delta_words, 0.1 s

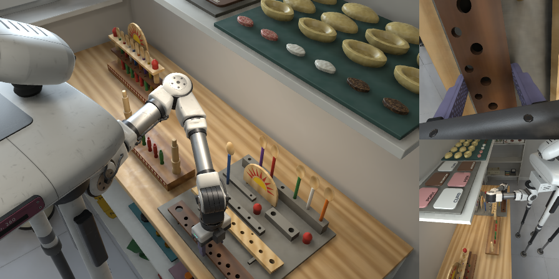R 10 1062 648, 0 100 -1, 78 0 62, 58. Base. Camera 1101, 0 69 72, 100 0 0

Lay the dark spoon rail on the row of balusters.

R left 4 up 40 away 3 close 10 B500500500
